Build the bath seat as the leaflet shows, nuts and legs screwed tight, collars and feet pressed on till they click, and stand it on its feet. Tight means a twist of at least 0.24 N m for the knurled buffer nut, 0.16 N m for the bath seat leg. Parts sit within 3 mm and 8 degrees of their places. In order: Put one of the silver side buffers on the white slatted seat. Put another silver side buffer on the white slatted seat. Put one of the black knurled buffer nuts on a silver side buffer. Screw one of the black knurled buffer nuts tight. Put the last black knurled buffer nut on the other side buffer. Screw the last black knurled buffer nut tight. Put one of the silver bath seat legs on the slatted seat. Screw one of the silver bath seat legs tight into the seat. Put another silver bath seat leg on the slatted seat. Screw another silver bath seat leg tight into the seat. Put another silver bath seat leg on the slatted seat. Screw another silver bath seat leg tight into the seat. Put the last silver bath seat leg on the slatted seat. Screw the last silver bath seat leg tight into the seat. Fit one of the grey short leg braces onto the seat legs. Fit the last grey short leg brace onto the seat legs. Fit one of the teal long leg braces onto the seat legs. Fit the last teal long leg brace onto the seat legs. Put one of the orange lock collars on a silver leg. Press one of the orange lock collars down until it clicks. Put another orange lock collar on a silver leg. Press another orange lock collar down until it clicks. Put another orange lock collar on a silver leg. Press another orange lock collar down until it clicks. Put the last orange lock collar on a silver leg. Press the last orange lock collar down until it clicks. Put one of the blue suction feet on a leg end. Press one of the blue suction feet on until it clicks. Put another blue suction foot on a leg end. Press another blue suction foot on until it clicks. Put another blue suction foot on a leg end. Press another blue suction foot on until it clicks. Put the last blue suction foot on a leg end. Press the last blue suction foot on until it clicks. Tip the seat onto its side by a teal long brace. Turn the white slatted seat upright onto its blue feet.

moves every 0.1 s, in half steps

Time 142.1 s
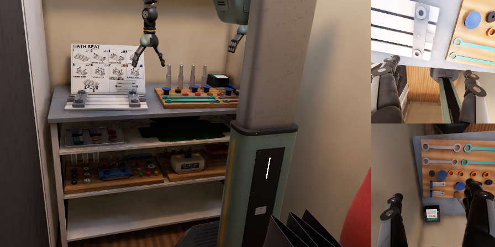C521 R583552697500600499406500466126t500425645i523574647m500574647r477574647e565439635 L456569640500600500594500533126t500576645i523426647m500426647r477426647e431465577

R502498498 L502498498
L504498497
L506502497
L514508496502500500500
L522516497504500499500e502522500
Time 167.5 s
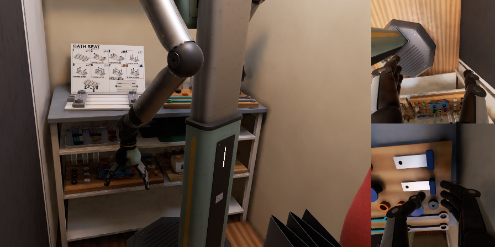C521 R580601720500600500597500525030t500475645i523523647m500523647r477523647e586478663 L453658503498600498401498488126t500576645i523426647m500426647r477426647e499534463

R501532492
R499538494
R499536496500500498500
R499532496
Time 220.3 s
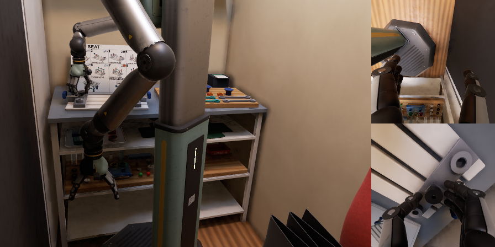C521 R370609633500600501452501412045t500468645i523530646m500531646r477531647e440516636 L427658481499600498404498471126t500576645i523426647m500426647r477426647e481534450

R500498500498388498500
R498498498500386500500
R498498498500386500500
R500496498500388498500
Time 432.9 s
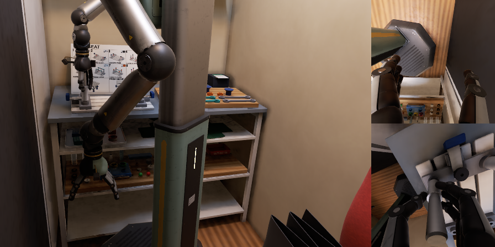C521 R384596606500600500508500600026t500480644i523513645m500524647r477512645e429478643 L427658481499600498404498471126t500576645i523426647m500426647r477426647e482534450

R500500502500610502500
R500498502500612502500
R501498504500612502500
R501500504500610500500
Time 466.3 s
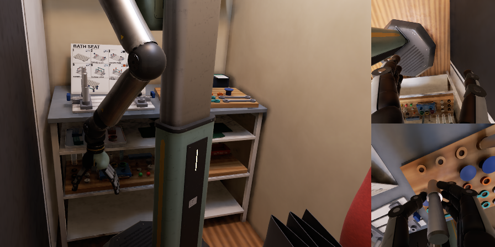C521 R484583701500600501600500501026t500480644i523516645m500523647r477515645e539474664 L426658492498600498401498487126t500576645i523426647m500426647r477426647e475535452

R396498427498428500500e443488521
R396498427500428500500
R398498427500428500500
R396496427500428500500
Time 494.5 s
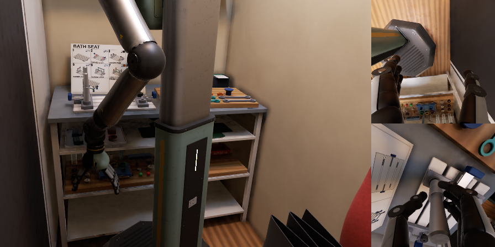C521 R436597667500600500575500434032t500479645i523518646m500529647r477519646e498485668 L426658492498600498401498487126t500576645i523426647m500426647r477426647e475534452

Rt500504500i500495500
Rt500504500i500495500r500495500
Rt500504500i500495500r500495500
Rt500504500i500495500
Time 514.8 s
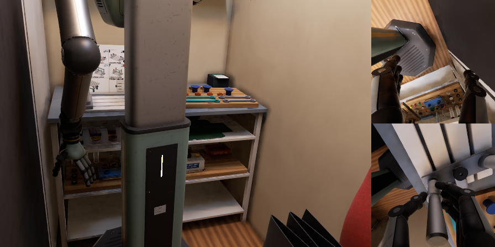C521 R449596627499600501501499600026t500480644i523513645m500523647r477513645e507484652 L400658508498600499402498522126t500576645i523426647m500426647r477426647e432534455

hold
hold
hold
hold
R502498500500548500500
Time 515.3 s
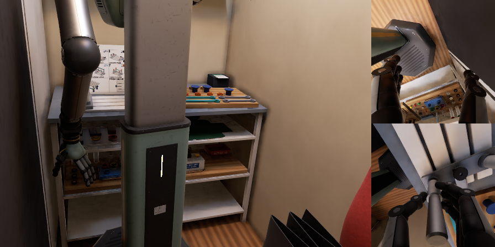C521 R449596627499600501505499600026t500480644i523513645m500523647r477513645e507484652 L400658508498600499402498522126t500576645i523426647m500426647r477426647e432534455

R500498500498596500500t500506499m500486495
R500500500498614500500
R500498500500616500500
R500498500500614500500
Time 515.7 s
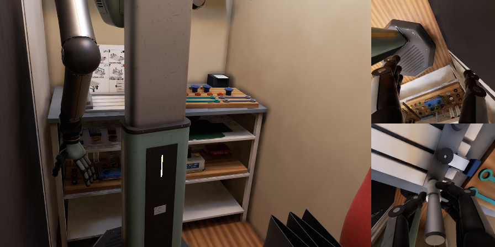C521 R449596628500600500579500561026t500479645i523513645m500522647r477513645e509489651 L400658508498600499402498522126t500576645i523426647m500426647r477426647e432534455

R500500500502614500500e508516497
R500500500502614500500
R500500502502616502500
R502498502502616502500
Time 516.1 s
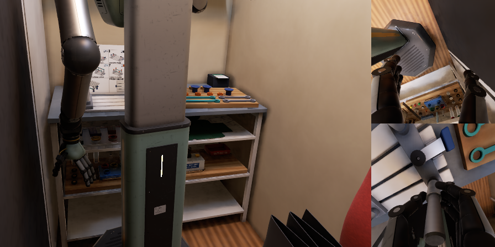C521 R449596628500600500598500479026t500479645i523513645m500522647r477513645e512493650 L400658508498600499402498522126t500576645i523426647m500426647r477426647e432534455

R502498502500616500500
R502500502500612500500t500508497m500487496e504510497
R504500501502612500500e496492503
R504498501502614500500
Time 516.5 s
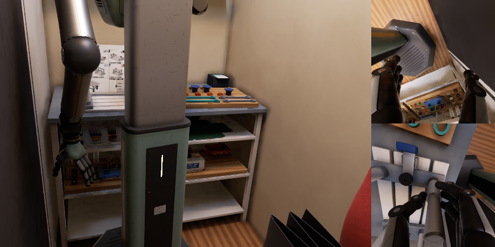C521 R449596629500600500548500412026t500479645i523513645m500522647r477513645e513495650 L400658508498600499402498522126t500576645i523426647m500426647r477426647e432534455

R504498501500614500500e506504499
R506500499500616502500e500494502
R506498499502614502500
R506498499500614500500e504504497
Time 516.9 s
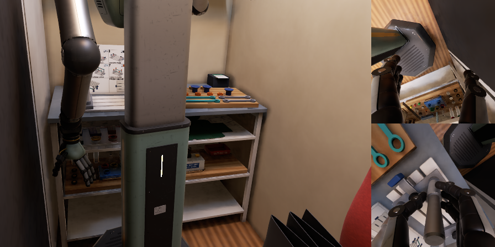C521 R450596629500600500463500407026t500479644i523513645m500523647r477513645e514496649 L400658508498600499402498522126t500576645i523426647m500426647r477426647e432534454

R506500497500614500500e498492502
R506498497502616500500
R503498495502616500500e504510497
R503500495500614502500e500492502
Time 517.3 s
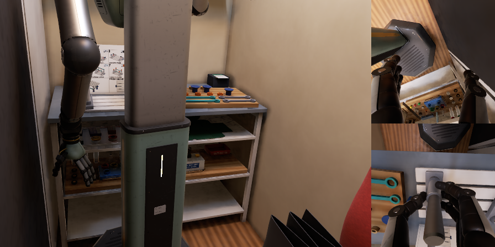C521 R450596628500600500405500468026t500479644i523513645m500523647r477513645e514496649 L400658508498600499402498522126t500576645i523426647m500426647r477426647e432534455

R503498495500616502500
R503498493500616500500e500506498
R501498494500614500500e494496501
R501498494502612502500
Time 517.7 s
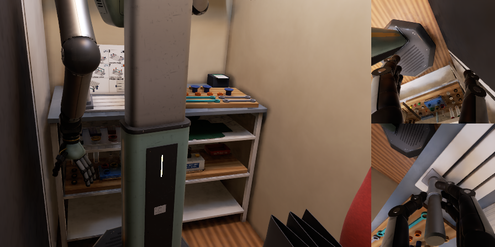C521 R450596628500600500415500552026t500480644i523513645m500523647r477513645e513495649 L400658508498600499402498522126t500576645i523426647m500426647r477426647e432534455

R501498494502606502500e502508498
R501498496500566500500
hold
hold
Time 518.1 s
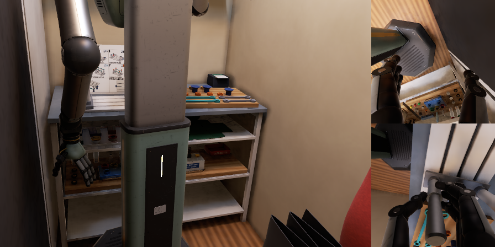C521 R450596628500600500442500582026t500480644i523513645m500523647r477513645e514497649 L400658509498600499402498522126t500576645i523426647m500426647r477426647e432534454

R501498496500500500500
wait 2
Rt500505499m500489497
Rt500502500m500496499
Rt500499500m500501500
Ri500501500r500501500
Rt500499500i500502500r500502500
Rt500498500m500500499
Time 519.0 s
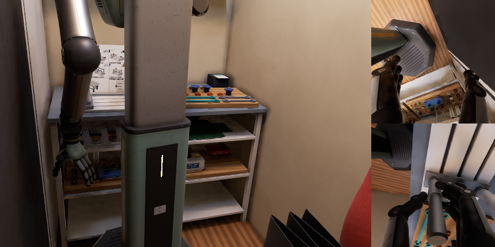C521 R450596627500600500442500582029t500479644i523514645m500526648r477514645e514497649 L400658508498600499402498522126t500576645i523426647m500426647r477426647e432534454

Rt500496500i500504500m500502500r500504500
Rt500493500i500510501m500505499r500510501
Rt500493500i500511501m500506499r500511501
Ri500510501m500503499r500510501
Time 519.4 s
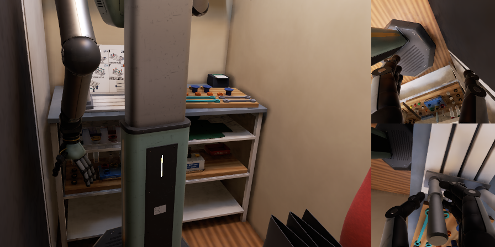C521 R450596627500600500442500582040t500473645i523523645m500530647r477523646e514497649 L400658508498600499402498522126t500576645i523426647m500426647r477426647e432534454

Ri500506501m500499500r500506501
Ri500504501m500497500
R500500500500492500500
R502500500500452500500
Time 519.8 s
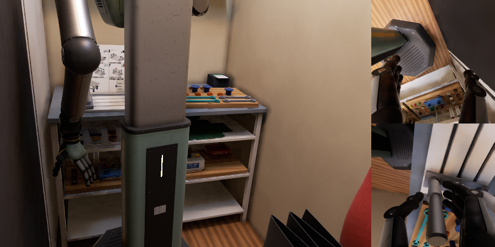C521 R450596628500600500436500577040t500471645i523527646m500529647r477527646e514497649 L400658508498600499402498522126t500576645i523426647m500426647r477426647e432534454

R502498500500408500500
R502498500500390500500e493476507
R502498502500384498500
R500498502500386498500
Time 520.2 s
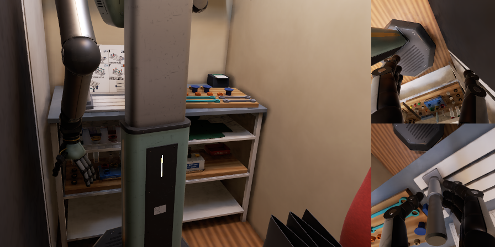C521 R450596628500600500400500505040t500471645i523528646m500528647r477527646e512493650 L400658508498600499402498522126t500576645i523426647m500426647r477426647e432534454

R498498500498388498500
R498498500498386500500e486478504
R500498500500384500500
R498498500500386500500
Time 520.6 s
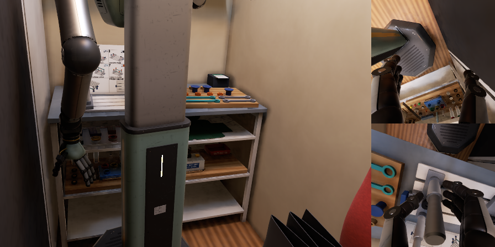C521 R450596629500600500431500428040t500471645i523528646m500528647r477527646e510488651 L400658508498600499402498522126t500576645i523426647m500426647r477426647e432534455

R498498500500386498500
R498498500500386498500e483478505
R498500498500384498500
R496498499500386500500e484474504
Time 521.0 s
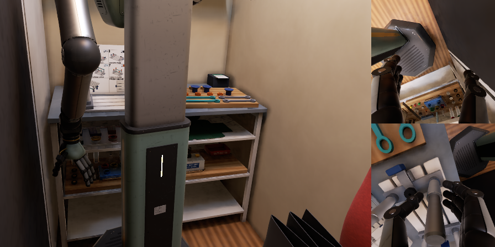C521 R449596629500600500511500401040t500471645i523528646m500528647r477527646e507484652 L400658509498600499402498522126t500576645i523426647m500426647r477426647e432534454

R498498498498386500500
R497498496498384498500
R497498496500386500500e478474501
R499498496500386500500e488488500
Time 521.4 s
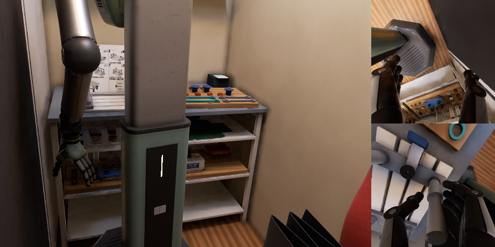C521 R449596629500600500583500445040t500471645i523528646m500528647r477527646e502479653 L400658508498600499402498522126t500576645i523426647m500426647r477426647e432534455

R499498496500386500500
R501500494500388498500e498502500
R501498496500384498500e500504500
R501500496500384500500
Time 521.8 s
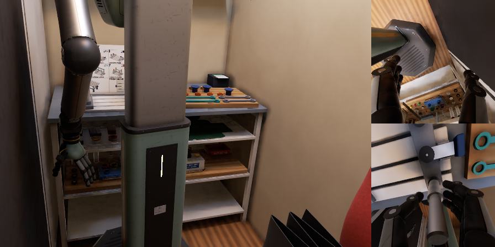C521 R449596628500600500596499527040t500471645i523528646m500528647r477527646e502479652 L400658508498600499402498522126t500576645i523426647m500426647r477426647e432534455

R501498496500388500500e502502500
R501498496500384498500
R503498495500388498500e504506499
R504498497498386500500
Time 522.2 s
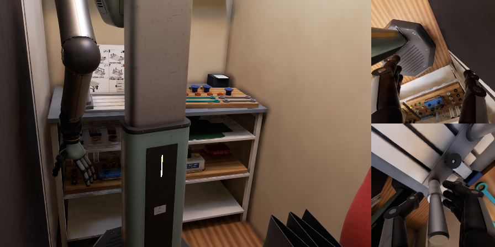C521 R449596627500600500542500591040t500471645i523528646m500528647r477527646e502479652 L400658508498600499402498522126t500576645i523426647m500426647r477426647e432534454

R506500497498394500500
R502498500500432500500
R500498498
hold
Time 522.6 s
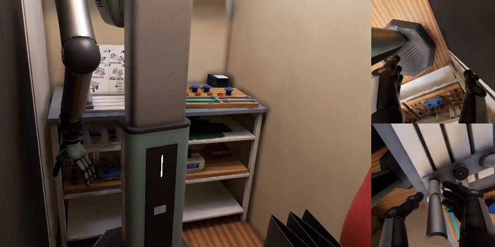C521 R449596627500600500502500600040t500471645i523528646m500528647r477527646e501477653 L400658508498600499402498522126t500576645i523426647m500426647r477426647e432534455

R502500498500500500500
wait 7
Rt500503500i500497500m500497500r500497500
Rt500506500i500493500m500493500r500494500
Rt500510500i500490500m500490500r500490500
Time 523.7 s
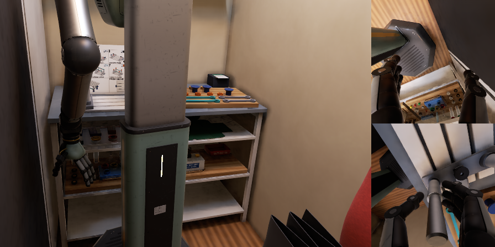C521 R450596627500600500502500600036t500473645i523526646m500526647r477525646e501477653 L400658508498600499402498522126t500576645i523426647m500426647r477426647e432534455

Rt500511500i500489500m500488500r500489500
R502498498t500500499i500501500m500499499r500501500
Rt500501498i500502499m500499498r500503499
Rt500505497i500502499m500496497r500502499
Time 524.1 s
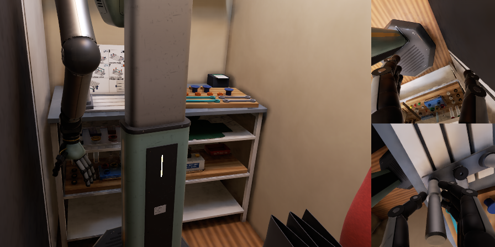C521 R450596627500600500502500600029t500478644i523520646m500524647r477520646e501477653 L400658509498600499402498522126t500576645i523426647m500426647r477426647e432534455

hold
R500498498500526500500t500507498i500496499m500492498r500496499
R500498498500572500500
R500498500502602500500
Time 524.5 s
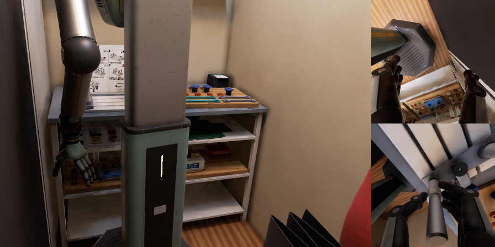C521 R449596627500600500527500596027t500480643i523518645m500525646r477518645e502479653 L400658508498600499402498522126t500576645i523426647m500426647r477426647e432534455

R498500500502612502500t500506499i500498500m500491499r500498500
R498498500502612502500
R500498500500614502500m500491498e514518498
R500500502500612500500t500507498i500498500m500490498r500498500
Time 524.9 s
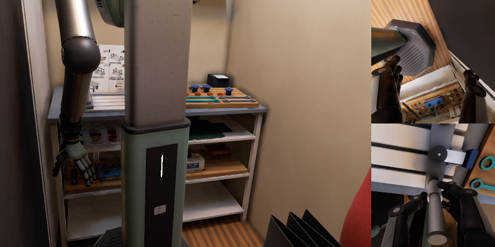C521 R449596628500600500590500543026t500480644i523516645m500524647r477517645e506484652 L400658508498600499402498522126t500576645i523426647m500426647r477426647e432534455

R500500502500614500500
R502500500502614502500t500508498
R502500500502614502500i500499500m500489498r500499500
R504500499500612500500i500499500m500489497r500499500
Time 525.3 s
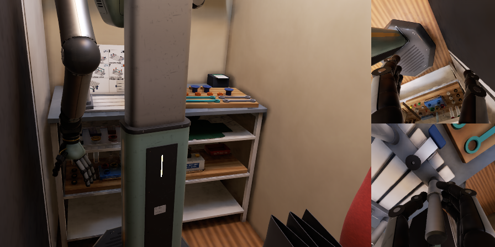C521 R449596629500600500591500459026t500481644i523515645m500524647r477515645e509489651 L400658508498600499402498522126t500576645i523426647m500426647r477426647e432534455

R504500499500612500500e510516497
R504500499500614502500
R504500499502614502500
R504500499502614500500
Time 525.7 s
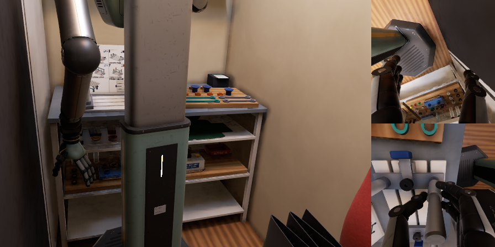C521 R449596629500600500528500404026t500480644i523514645m500524647r477514645e512493650 L400658508498600499402498522126t500576645i523426647m500426647r477426647e432534454

R506500497500614500500e507516495
R506500497500612502500
R504500497500612502500e506506497
R503500495500612500500e498498500
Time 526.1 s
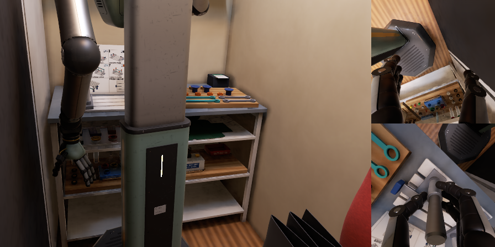C521 R450596629500600500445500416026t500481644i523514645m500524647r477514645e514496649 L400658508498600499402498522126t500576645i523426647m500426647r477426647e432534454

R503500495502612500500
R503500495502614500500e498500500
R503500493500616502500e498492502
R501500494500614502500
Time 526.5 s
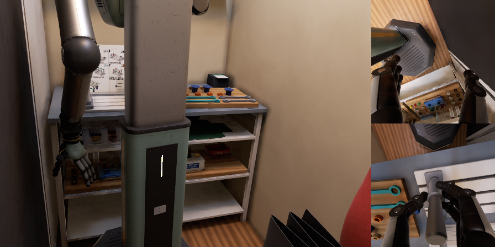C521 R450596628500600500401500488026t500481644i523514645m500525647r477514645e514496649 L400658508498600499402498522126t500576645i523426647m500426647r477426647e432534455

R501500496500612500500e500506498
R499500496502612500500e492498501
R499500496502612500500i500499500m500487497r500499500e496500501
R499500496500590502500
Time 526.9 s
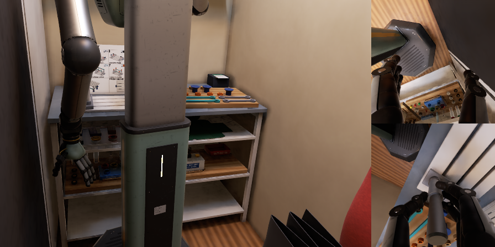C521 R450596628500600500425500566026t500481644i523514645m500525647r477514645e514496649 L400658508498600499402498522126t500576645i523426647m500426647r477426647e432534455

R500500498500544500500
hold
hold
Rt500506498m500490498
Rt500502499m500497499
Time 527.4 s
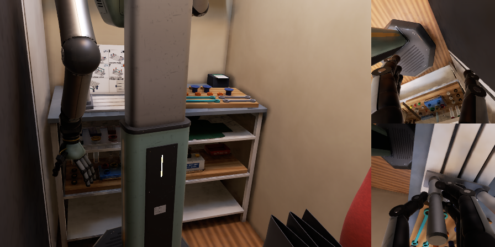C521 R450596627501600500439500579027t500481644i523513645m500526647r477513645e514497649 L400658508498600499402498522126t500576645i523426647m500426647r477426647e432534455

Rt500499500m500501500
Ri500501500r500501500
Rt500499500i500502500m500501500r500502500
Rt500499500m500501500
Rt500497500i500504500m500503500r500504500
Rt500492501i500510501m500506500r500510501
Rt500491500i500511501m500505499r500511501
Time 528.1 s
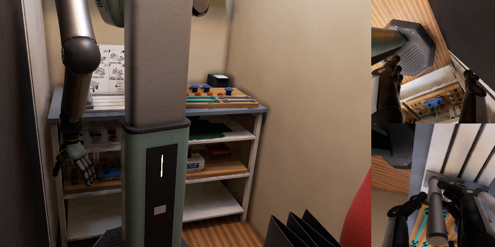C521 R450597628501600500439500579036t500476645i523519646m500530647r477520645e514497649 L400658508498600499402498522126t500576645i523426647m500426647r477426647e432534455

Ri500510501m500502499r500510501
Rt500496500m500499499r500506501
Rm500498500
R502498498500492500500m500497500
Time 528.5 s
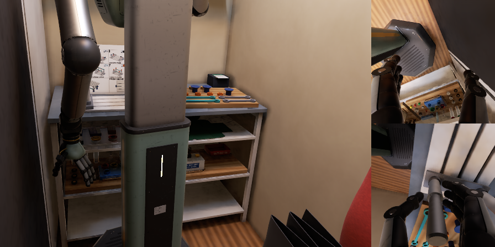C521 R450597628501600500438500579042t500471644i523527646m500530647r477527646e514497649 L400658508498600499402498522126t500576645i523426647m500426647r477426647e432534455

R502498500500452500500
R502498500500410500500e497482507
R500498500500390500500
R500498500500384500500i500501500
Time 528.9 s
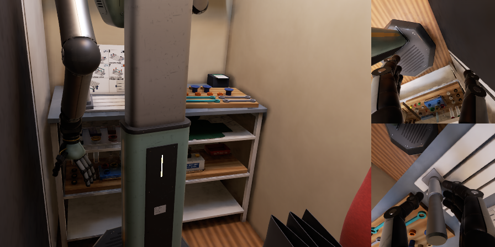C521 R450596628500600500403500524040t500471645i523527646m500529647r477527647e513494650 L400658508498600499402498522126t500576645i523426647m500426647r477426647e432534454

R502498500498386498500e493480505
R500498502500384498500
R498500502500386500500
R498500500500384500500e489478506
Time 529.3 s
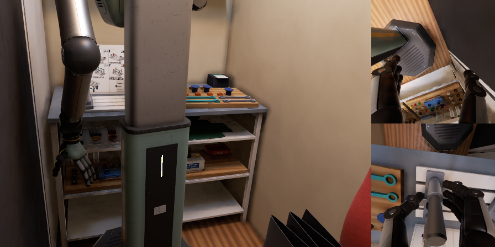C521 R450597629500600500419500441040t500471645i523528646m500529647r477527647e511491651 L400658508498600499402498522126t500576645i523426647m500426647r477426647e432534455

R498498500500384498500
R498498500500386498500
R498498500498386498500e484476504
R498498498498388498500
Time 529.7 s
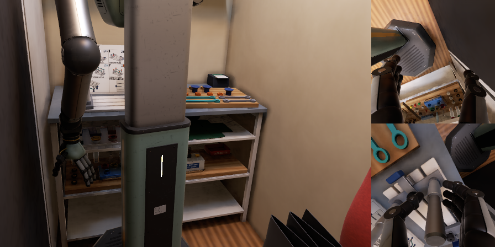C521 R450596629501600500493500400040t500471645i523528646m500529647r477527647e508486652 L400658508498600499402498522126t500576645i523426647m500426647r477426647e432534455

R496498499500386500500
R497498496500384500500e480476503
R497498496500386500500
R499498496500386500500
